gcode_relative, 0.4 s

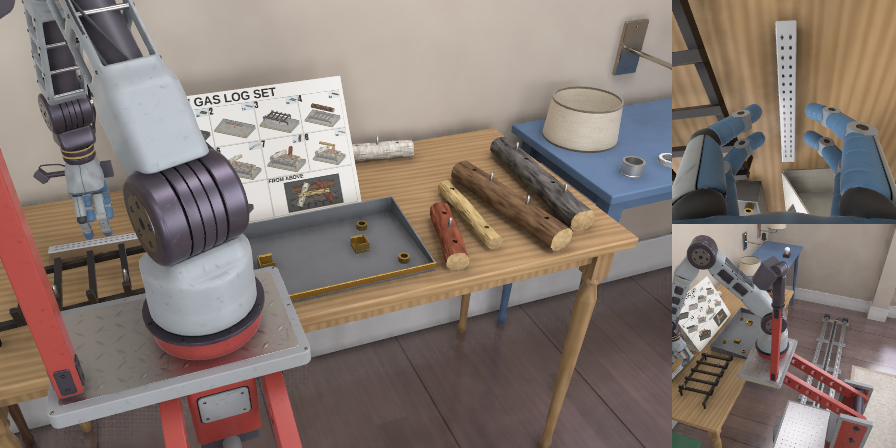R 724 168 71, -1 0 -100, 100 -5 -1, 48, tips 18 -32 147, 18 32 146, -18 32 146, -18 -32 146. Base. Camera -415 19 750, 79 -25 -56, -32 -95 -2

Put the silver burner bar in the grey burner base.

G91 G1 X4.3 Y1.8 Z-36.0 A0.0 B0.0 C0.0 S31.6
M100 (thumb) 0.0 7.1 -2.0
M100 (index) 0.0 -9.5 -2.0
M100 (middle) 0.0 -9.5 -2.0
M100 (ring) 0.0 9.6 -2.0
